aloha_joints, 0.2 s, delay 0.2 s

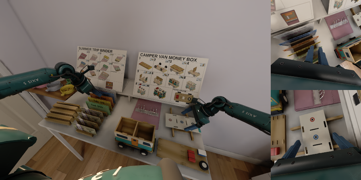R joints 73 39 -97 68 -62 58 -78, 536 -172 44, -3 54 -84, 100 6 0, 110. L joints 72 82 -75 109 -87 59 -11, 468 353 192, 38 -30 -87, -59 -81 2, 16. Torso joints 387. Base. Head 16 39. Camera 112 24 566, 75 22 -62, 28 -96 0
[1.256, 1.425, -1.316, 1.898, -1.520, 1.035, -0.192, 0.14, 1.279, 0.685, -1.686, 1.186, -1.074, 1.011, -1.369, 1.00, 0.387, 0.000, 0.000, 0.000, 0.283, 0.674]

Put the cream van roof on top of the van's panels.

[1.256, 1.425, -1.316, 1.899, -1.520, 1.035, -0.193, 0.14, 1.240, 0.646, -1.685, 1.145, -1.080, 0.981, -1.387, 1.00, 0.387, 0.000, 0.000, 0.000, 0.282, 0.675]
